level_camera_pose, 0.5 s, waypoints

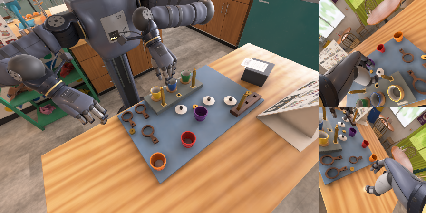R -264 395 288, 0 100 0, 93 0 -37, 50, tips 15 15 124, 24 79 125, 6 79 125, -10 40 66, -22 39 59. L -26 391 448, 0 100 -1, -60 1 80, 14, tips 15 -26 124, 15 -67 125, 7 -43 73, -10 -41 65, -22 -40 58. Base. Camera 589, -8 78 62, 99 10 0
R434599322500600500593500463050t500500500i500500500m500500500r500500500l500500500 L493598362500600499440501580014t500500500i500500500m500500500r500500500l500500500 B500500500

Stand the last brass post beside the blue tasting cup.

Rl500500499 L540592355500600500441500581014m499500501l501501502
